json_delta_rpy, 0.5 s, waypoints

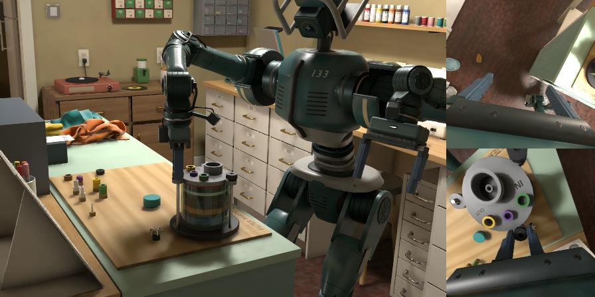R 540 -29 165, 0 0 -100, 55 83 0, 26. L 359 407 220, 34 0 -94, 0 -100 0, 110. Base. Camera 1332 928 575, -67 -69 -27, -72 70 2

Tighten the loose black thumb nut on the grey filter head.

{"right": {"rotation": {"roll": -0.5, "pitch": 0.1, "yaw": -64.2}, "grip": 0.16}, "left": {"position": {"x": 0.2, "y": -0.2, "z": -0.3}}}
